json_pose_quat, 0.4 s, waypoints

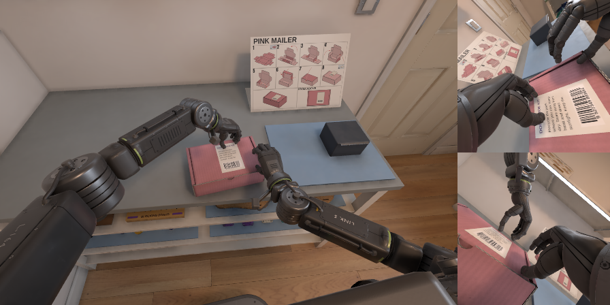R 507 -184 98, 71 6 -70, 70 2 71, 34, tips 13 15 105, 17 61 105, 3 61 105, -10 62 102, -23 64 92. L 593 -114 94, 1 -2 -100, -39 92 -2, 33, tips 11 -17 104, 17 -62 105, 3 -63 105, -11 -63 102, -23 -64 92. Base. Head -11 50. Camera 129 -17 622, 62 -13 -77, -20 -98 0
{"right": {"position": [0.507, -0.184, 0.098], "rotation": [0.254, 0.637, 0.668, 0.289], "gripper": 0.034, "thumb": [0.013, 0.015, 0.105], "index": [0.017, 0.061, 0.105], "middle": [0.003, 0.061, 0.105], "ring": [-0.010, 0.062, 0.102], "little": [-0.023, 0.064, 0.092]}, "left": {"position": [0.593, -0.114, 0.094], "rotation": [0.002, -0.199, 0.980, -0.010], "gripper": 0.033, "thumb": [0.011, -0.017, 0.104], "index": [0.017, -0.062, 0.105], "middle": [0.003, -0.063, 0.105], "ring": [-0.011, -0.063, 0.102], "little": [-0.023, -0.064, 0.092]}, "base": [0.000, 0.000, 0.000], "head": [-0.200, 0.880]}

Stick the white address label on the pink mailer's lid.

{"right": {"position": [0.505, -0.209, 0.129], "rotation": [0.246, 0.641, 0.674, 0.273], "gripper": 0.063, "thumb": [0.012, -0.009, 0.102], "index": [0.017, 0.065, 0.105], "middle": [0.003, 0.066, 0.105], "ring": [-0.010, 0.066, 0.102], "little": [-0.023, 0.068, 0.092]}, "left": {"position": [0.578, -0.042, 0.130], "rotation": [-0.004, -0.246, 0.968, -0.041], "gripper": 0.040, "thumb": [0.012, -0.013, 0.104], "index": [0.017, -0.066, 0.105], "middle": [0.003, -0.067, 0.106], "ring": [-0.011, -0.066, 0.102], "little": [-0.023, -0.068, 0.092]}}
